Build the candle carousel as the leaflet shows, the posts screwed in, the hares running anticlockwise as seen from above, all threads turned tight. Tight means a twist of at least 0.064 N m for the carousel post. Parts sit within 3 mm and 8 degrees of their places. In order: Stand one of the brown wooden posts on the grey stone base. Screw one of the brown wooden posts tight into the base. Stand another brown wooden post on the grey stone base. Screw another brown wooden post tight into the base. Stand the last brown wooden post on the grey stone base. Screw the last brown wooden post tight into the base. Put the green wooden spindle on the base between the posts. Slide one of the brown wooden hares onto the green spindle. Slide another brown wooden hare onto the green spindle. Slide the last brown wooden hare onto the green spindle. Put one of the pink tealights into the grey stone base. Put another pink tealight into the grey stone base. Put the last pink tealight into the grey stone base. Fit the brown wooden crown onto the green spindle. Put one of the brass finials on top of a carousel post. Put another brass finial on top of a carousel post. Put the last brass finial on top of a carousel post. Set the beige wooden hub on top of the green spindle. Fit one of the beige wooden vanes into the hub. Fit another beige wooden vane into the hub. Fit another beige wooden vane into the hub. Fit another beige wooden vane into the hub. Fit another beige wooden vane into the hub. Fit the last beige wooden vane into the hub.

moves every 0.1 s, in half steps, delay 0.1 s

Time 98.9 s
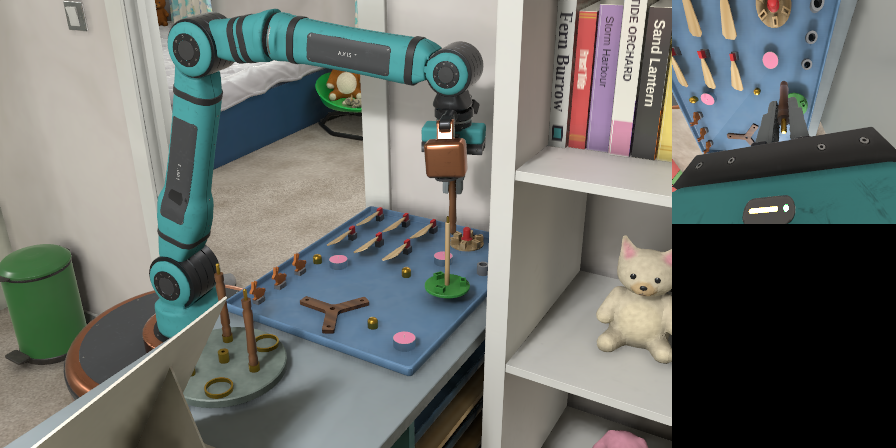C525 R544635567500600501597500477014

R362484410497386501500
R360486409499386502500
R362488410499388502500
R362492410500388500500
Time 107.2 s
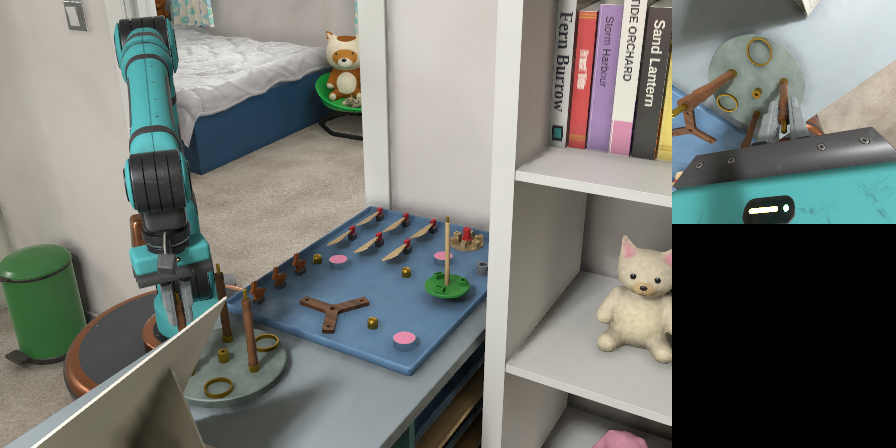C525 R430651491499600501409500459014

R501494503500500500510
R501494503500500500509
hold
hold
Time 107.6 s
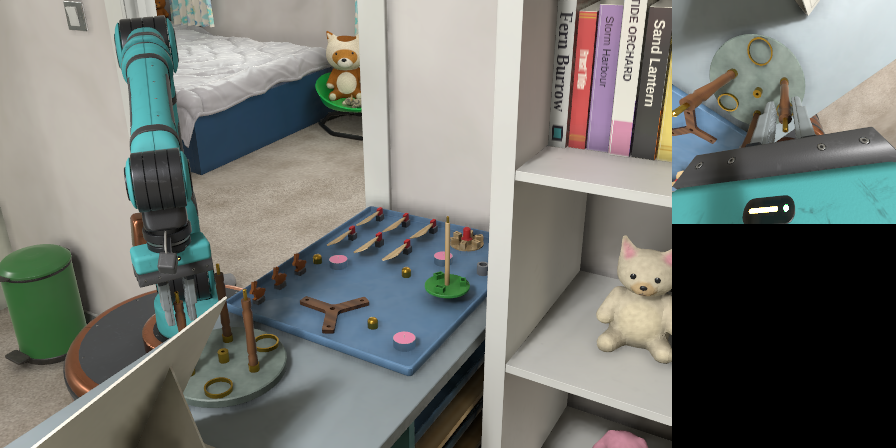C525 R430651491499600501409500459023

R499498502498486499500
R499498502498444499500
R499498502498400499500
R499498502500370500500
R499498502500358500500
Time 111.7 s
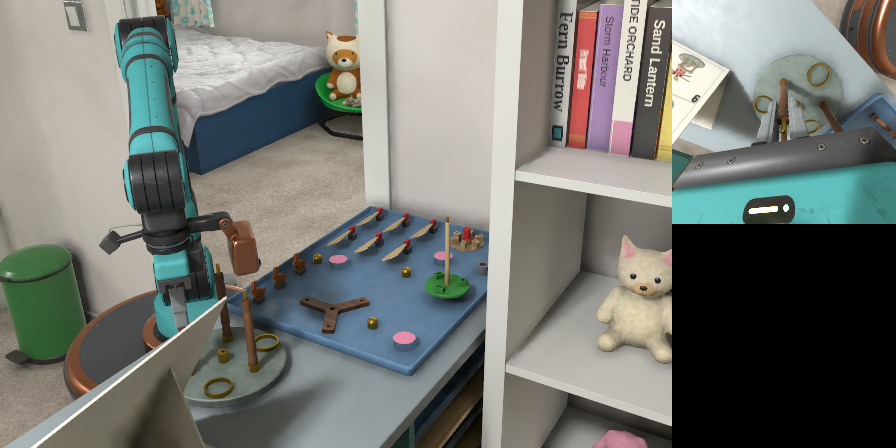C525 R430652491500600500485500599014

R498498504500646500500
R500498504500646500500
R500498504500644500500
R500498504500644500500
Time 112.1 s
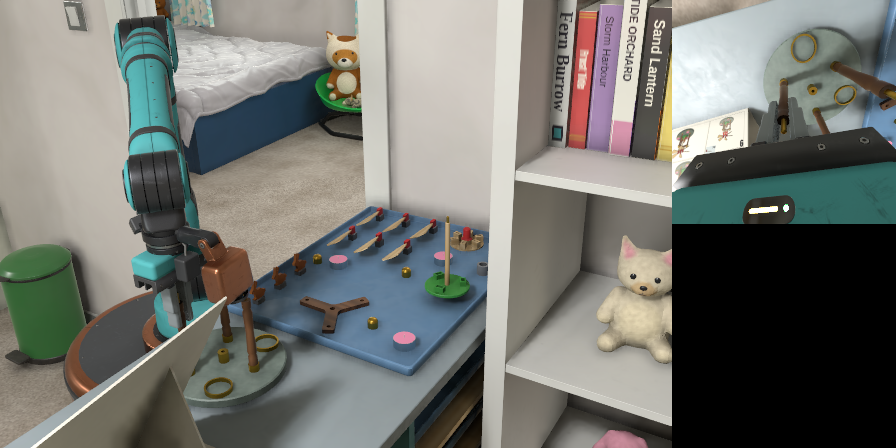C525 R430652491500600500564500577014

R500498504500644500500
R500498504500646500500
R500498504500646500500
R500498504500646500500
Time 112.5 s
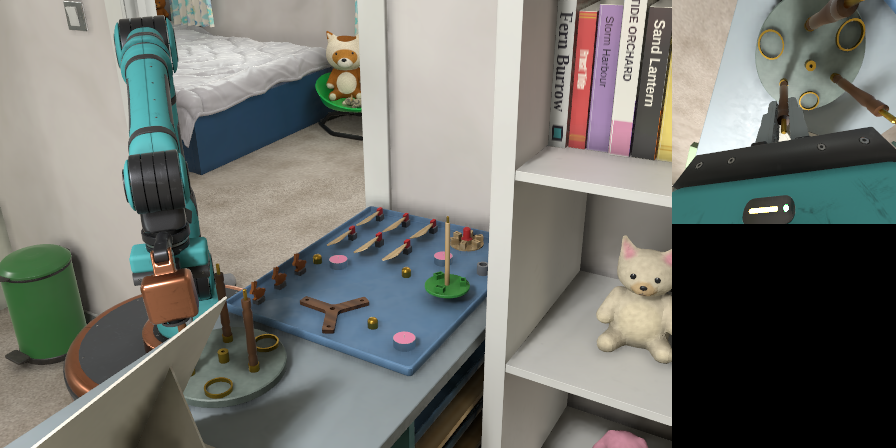C525 R430652491500600500600500504014

R500498504500644500500
R500498504500644500500
R500498504500644500500
R500498504500646500500
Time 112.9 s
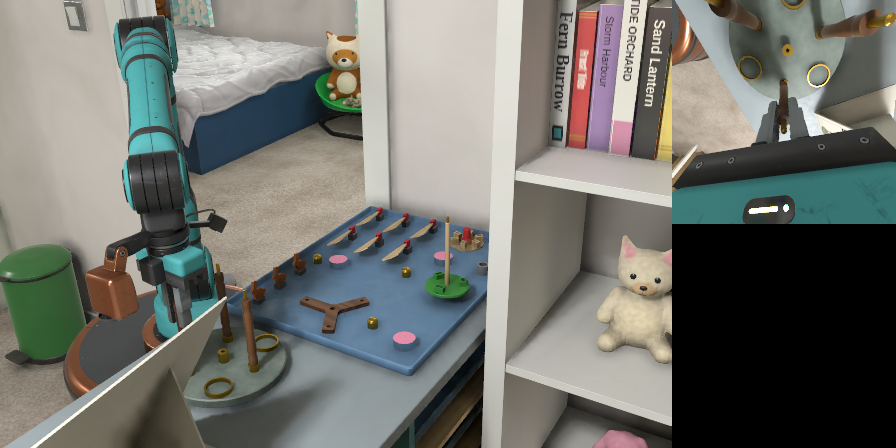C525 R430652491500600500570500429014

R503498504500646500500
R503498504500646500500
R503498504500644500500
R503498504500644500500
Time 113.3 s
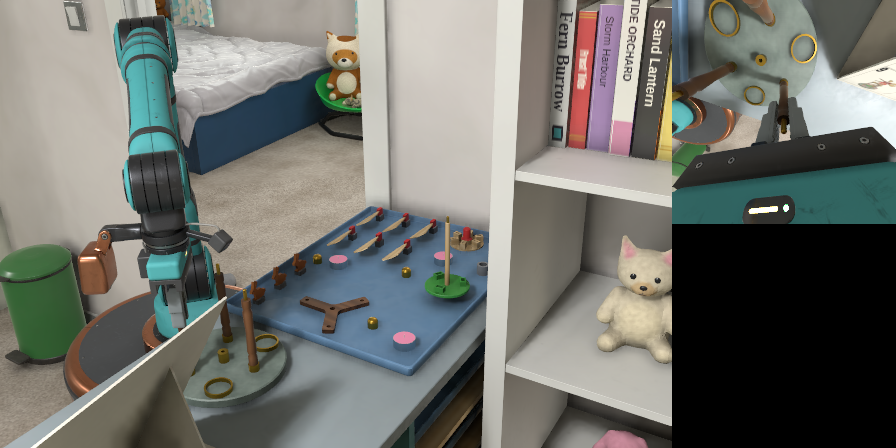C525 R430652491500600500493500400014

R501498503500644500500
R501498503500646500500
R501498503500624500500
R501498503500580500500
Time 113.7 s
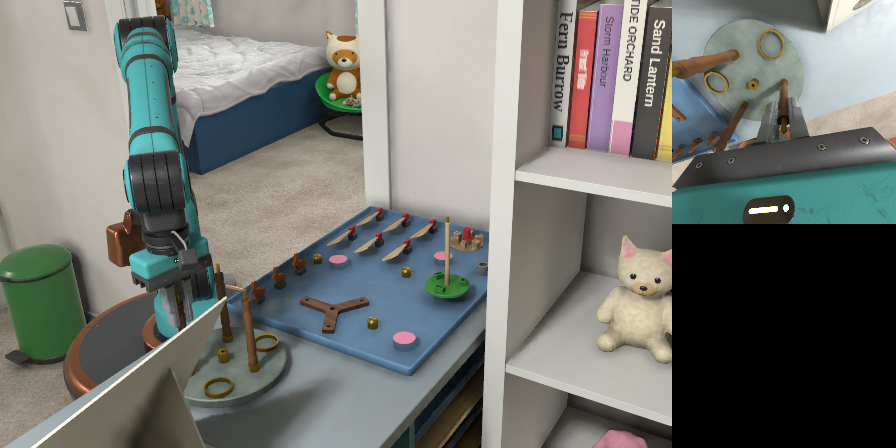C525 R430652491500600500422500438014

R501498503500538500500
hold
hold
hold
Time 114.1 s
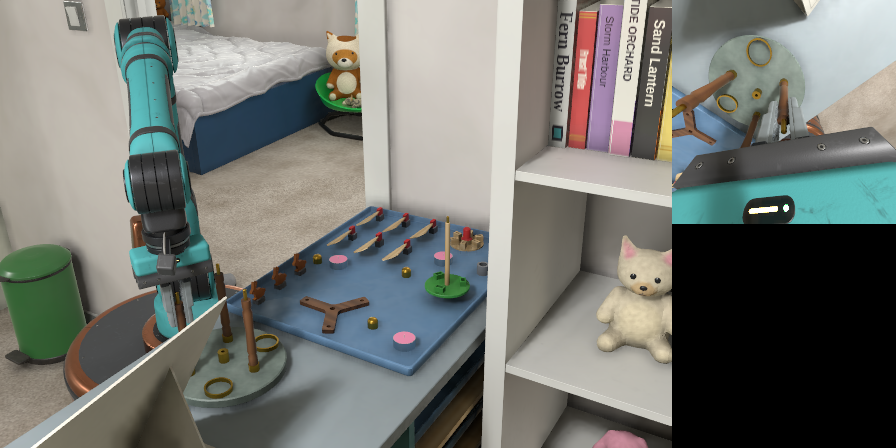C525 R430652491500600500408500460014

R501498503500498500510
R501498503500498500509
hold
hold
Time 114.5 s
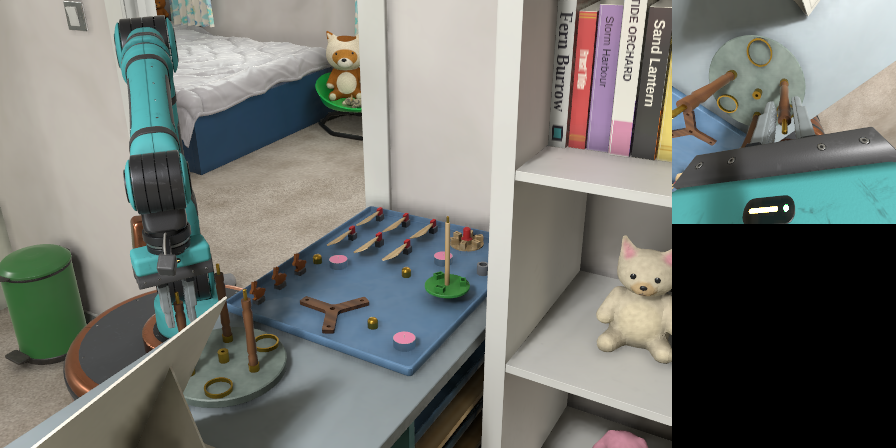C525 R430652491500600500409500460023

R499496502500494500500
R499496502500458500500
R499496502500412500500
R499498502500376500500
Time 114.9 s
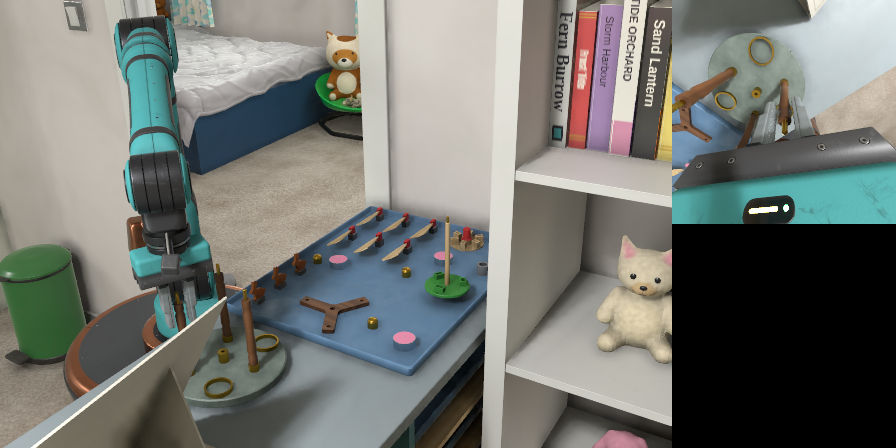C525 R430652491500600500414500449023

R501498503500360500500
R501498503500356500500
R501496503500354500500
R498496504498354499500
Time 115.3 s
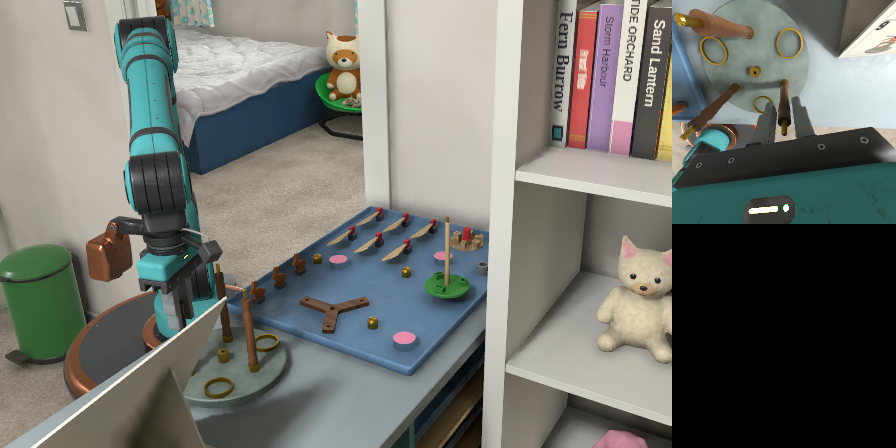C525 R430652491500600500475500403023

R498496504498354499500
R498496504498356499500
R501496503500356500500
R501498503500356500500
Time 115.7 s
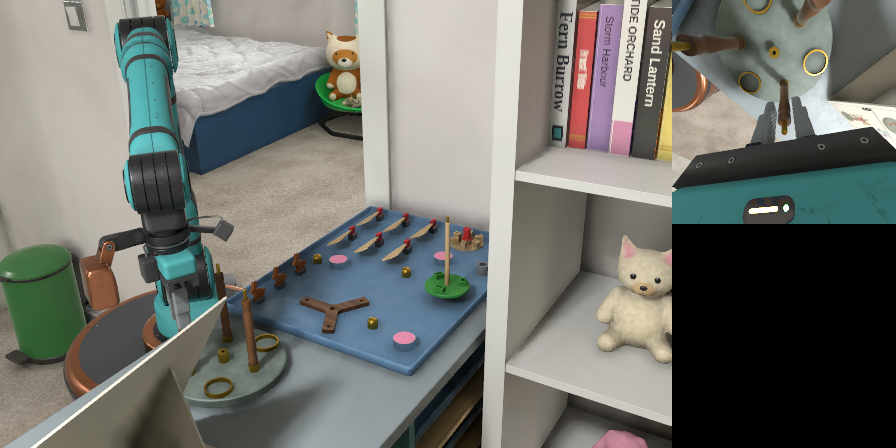C525 R430652491500600500556500417023

R499498502500354500500
R499498502498354499500
R499496502498354499500
R499496502500356500500
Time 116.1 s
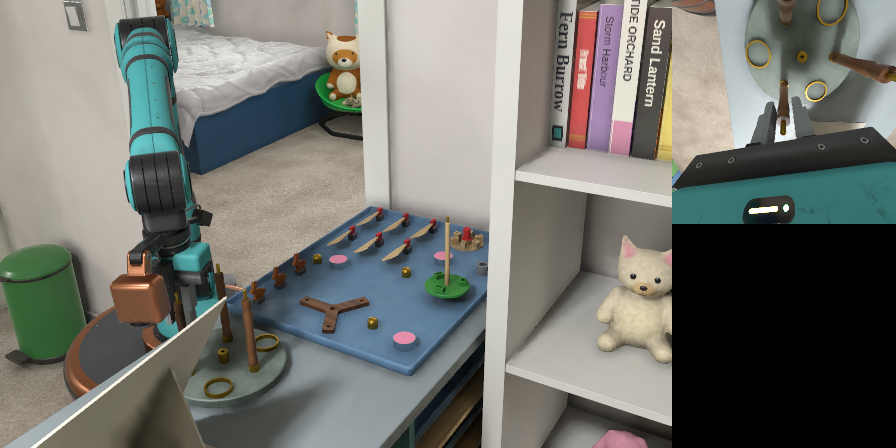C525 R430652491500600500599500486023

R498496504500356500500
R498498504500356500500
R498498504501354498500
R499498502501354498500
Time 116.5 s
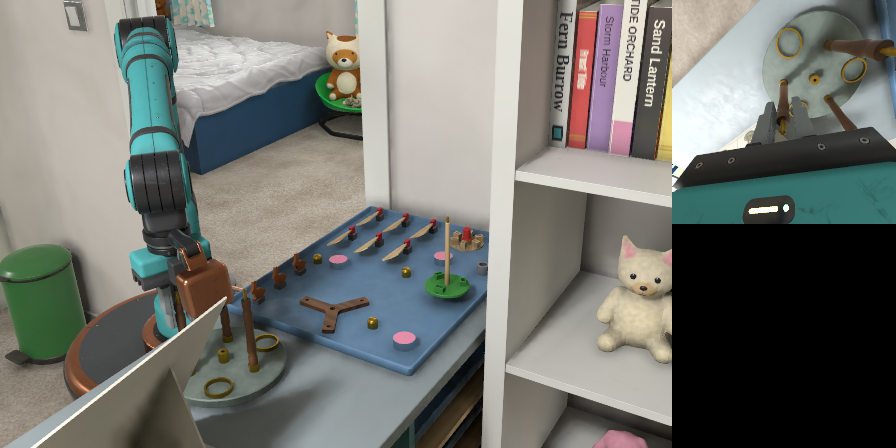C525 R430652491500600500583500555023

R499498502500354500500
R499496502500356500500
R501496503500356500500
R501496503500356500500
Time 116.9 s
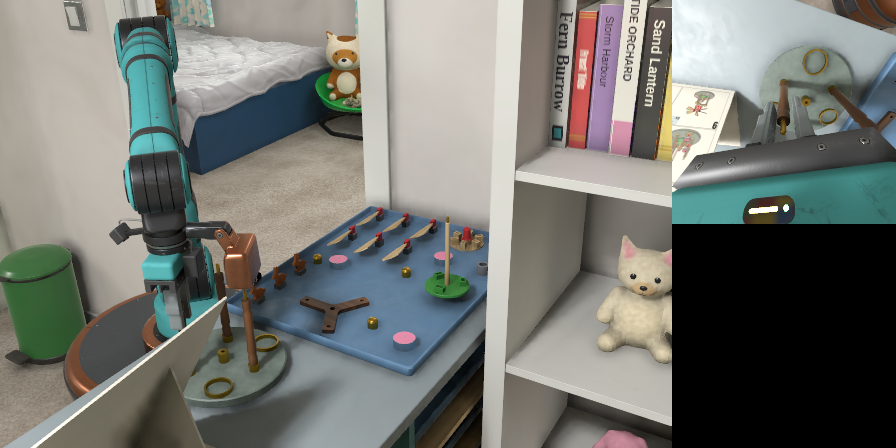C525 R430652491500600500504500600023

R499498502500360500500
R499498502500396500500
R499498502500442500500
hold
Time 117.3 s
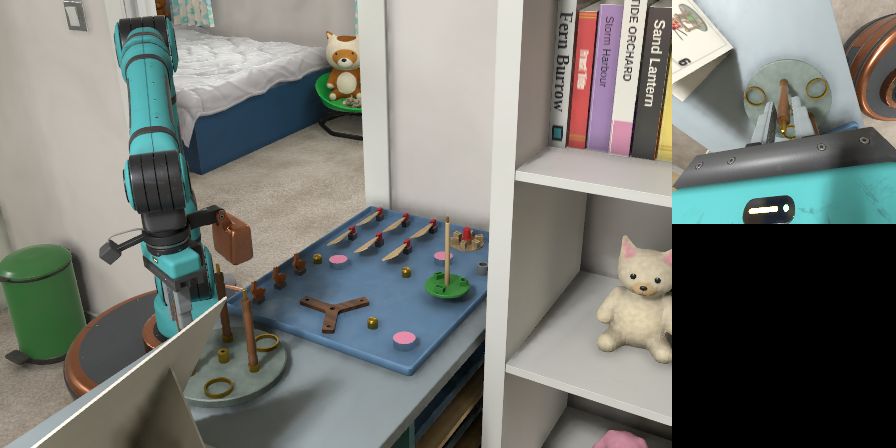C525 R430652491500600499436501577023

hold
hold
hold
R498496504500500500477
hold
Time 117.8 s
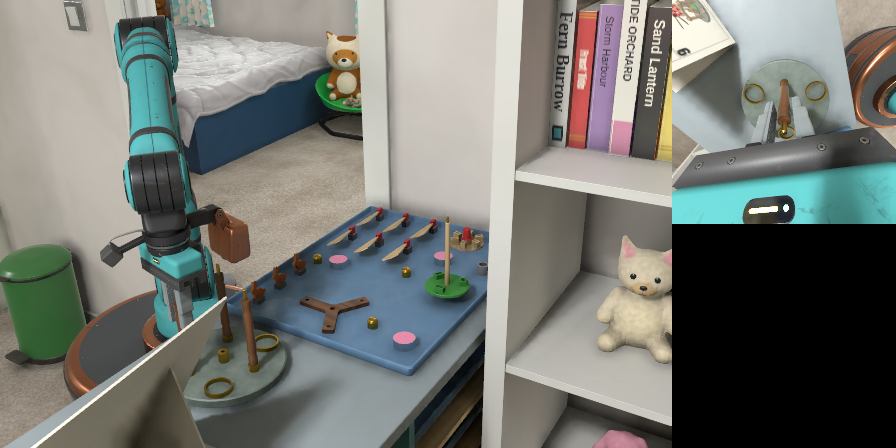C525 R430652491500600500433500574022

hold
hold
R501496503500522500500
R501496503500564500500
R501496503500608500500
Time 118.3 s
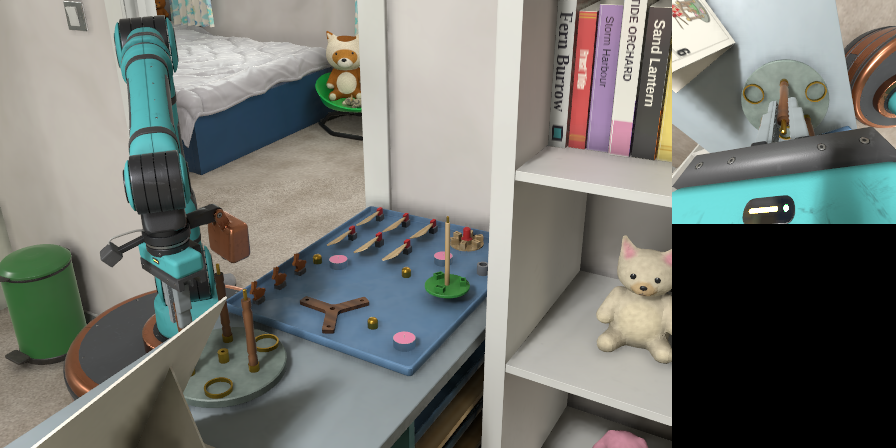C525 R430652491500600500433500574014

R499496502500634500500
R499496502500642500500
R498496504500644500500
R500496504500644500500
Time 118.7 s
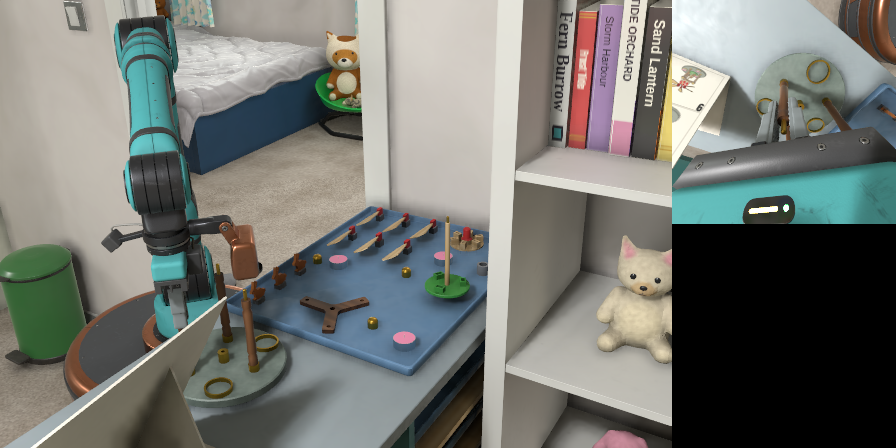C525 R430652491500600500496500600014

R500496504500646500500
R500496504500646500500
R500496504500646500500
R500496504500644500500
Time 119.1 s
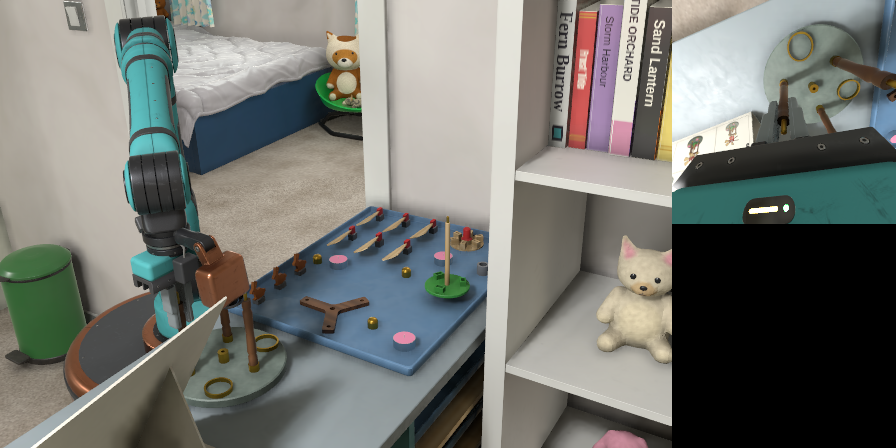C525 R430652491500600500572500570014

R500496504500644500500
R500496504500644500500
R500496504500646500500
R500496504500646500500
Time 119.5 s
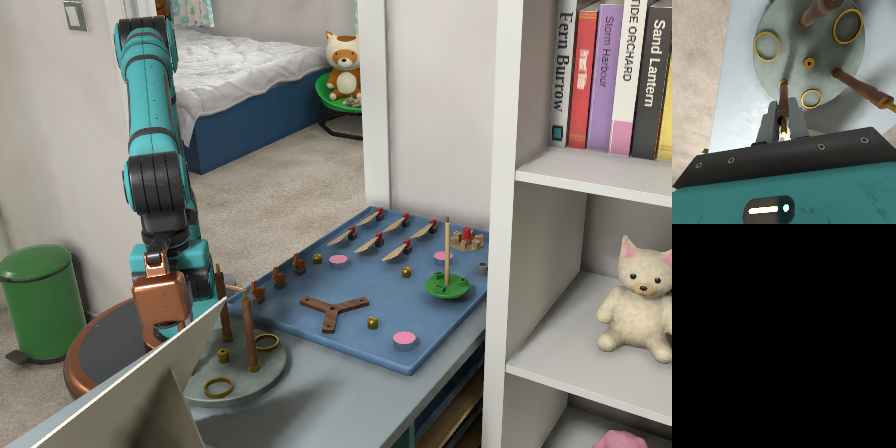C525 R430652491500600500600500504014

R500496504500646500500
R500496504500644500500
R501496503500644500500
R501496503500644500500
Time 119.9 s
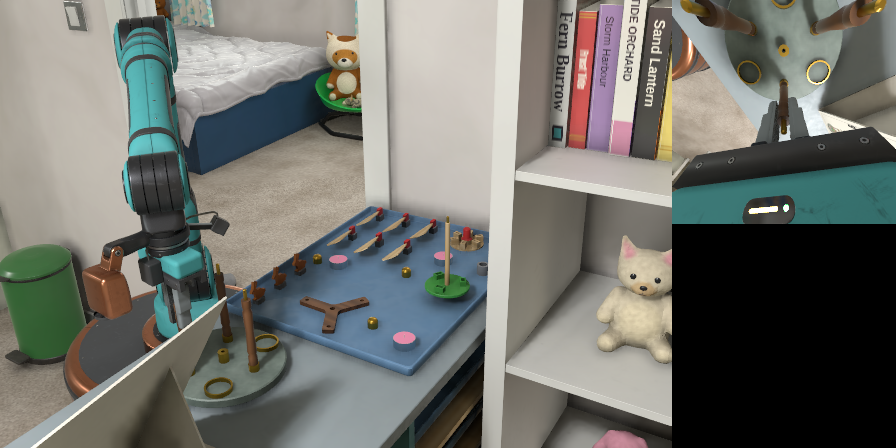C525 R430652491500600500562500421014

R501496503500646500500
R501496503500646500500
R501498503500646500500
R501498503500644500500
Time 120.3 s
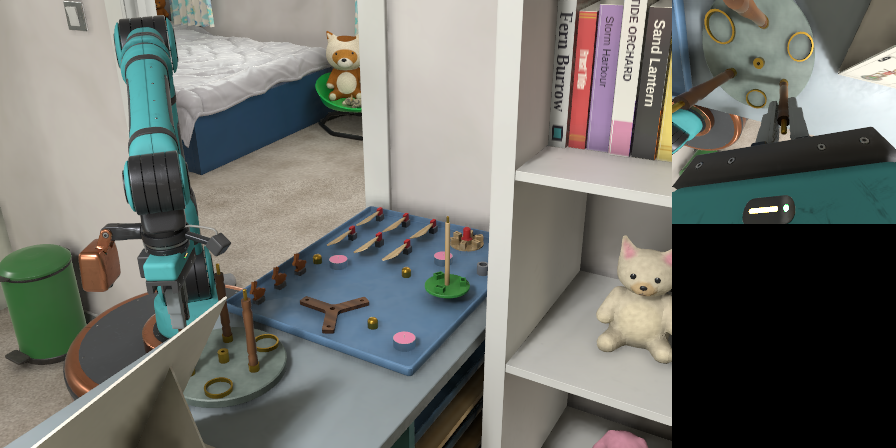C525 R430652491500600500483500401014

R501498503500644500500
R501498503500624500500
R501498503500580500500
R501496503500538500500
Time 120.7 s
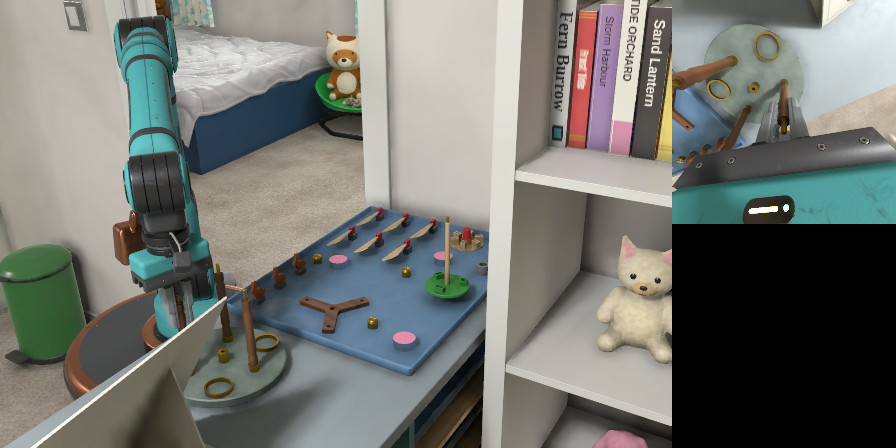C525 R430652491500600500417500445014

hold
hold
hold
R501496503500498500510
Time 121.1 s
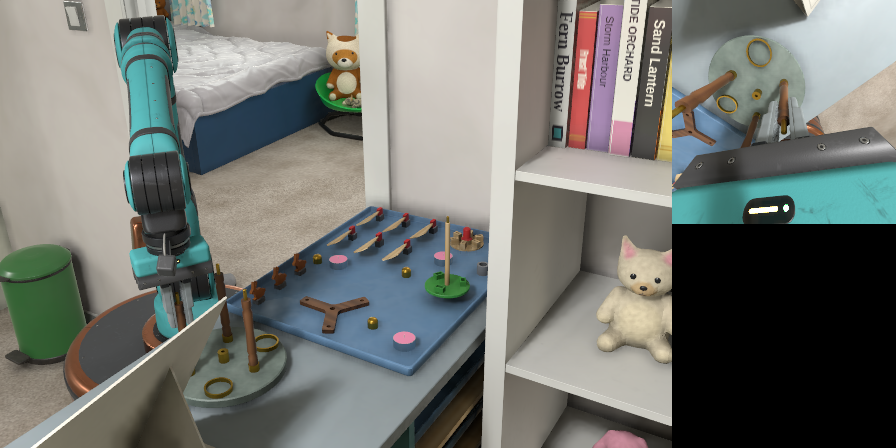C525 R430652491500600500408500460014

R501496503500498500509
hold
hold
R499498502500494500500
